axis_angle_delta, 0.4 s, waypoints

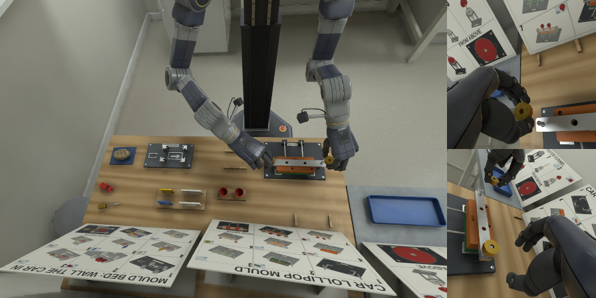R 481 -1 929, 14 26 -96, 48 83 29, 42, tips 15 18 124, 24 75 125, 6 75 125, -10 40 66, -21 39 60. L 473 217 931, 1 0 -100, -93 -36 -1, 21, tips 15 -28 124, 24 -62 125, 6 -65 125, -10 -41 57, -22 -41 52. Base. Camera 805 -30 1647, -45 -12 -88, -7 99 -10

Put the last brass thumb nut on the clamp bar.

right position: 0.1 0.0 0.0; gripper: 4.2; thumb: 0.0 -0.1 0.0; index: 0.0 0.0 0.0; middle: 0.0 0.0 0.0; ring: 0.0 0.0 0.0; little: 0.0 0.0 0.0
left position: -1.4 -0.7 -1.8; rotation: 0.03 0.08 1.00 3.4; gripper: 0.6; thumb: 0.1 -1.2 -0.3; index: -0.1 0.5 -0.1; middle: 0.0 0.7 -0.2; ring: -0.1 0.0 0.0; little: 0.0 -0.1 -0.1
base: 0.0 0.0 0.0
